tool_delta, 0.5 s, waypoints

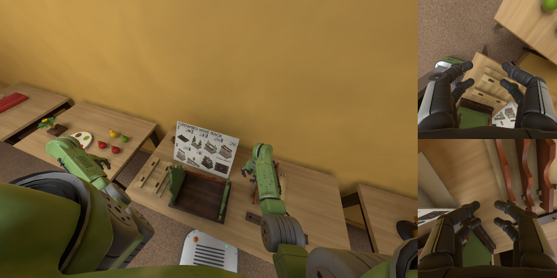R 242 780 336, 0 100 -1, 74 -1 -68, 25, tips 18 -20 147, 18 20 147, -18 20 147, -18 -21 147. L -563 700 310, 0 100 0, -15 0 99, 51, tips 18 33 147, 18 -34 147, -18 -34 147, -18 34 147. Base. Camera 915, 0 79 62, 100 0 0

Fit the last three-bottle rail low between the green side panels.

R549613559500500461501t500500500i500500500m500500500r500501500 L500500500500500500501t500500500i500499500m500499500r500501500 B500500500
